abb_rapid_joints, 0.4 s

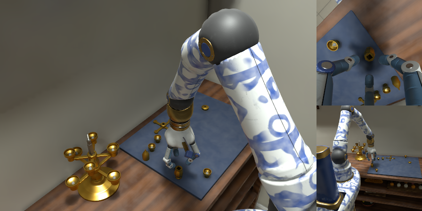R joints 3 30 -20 120 18 33 -59, 431 -136 97, 0 -1 -100, 92 39 0, 42, tips 0 -29 147, 25 14 147, -25 15 146. Torso joints 585. Base. Camera 53 394 802, 53 -61 -60, -77 -64 -3
MoveAbsJ [2.9,29.9,-20.0,119.8,17.6,32.7,-58.5], vmax, fine, tool0;
g_MoveTo 41.9;
Set_thumb [0.0,-28.9,146.7];
Set_index [24.8,14.3,146.7];
Set_middle [-25.2,14.8,146.2];
Set_torso [584.7];
Set_base [0.0,0.0,0.0];

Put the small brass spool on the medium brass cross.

MoveAbsJ [6.0,36.1,-16.2,119.9,20.8,26.3,-60.6], vmax, fine, tool0;
g_MoveTo 42.0;
Set_thumb [0.0,-28.2,147.0];
Set_index [24.0,14.3,146.6];
Set_middle [-25.3,14.9,146.2];
Set_base [0.0,0.1,0.0];
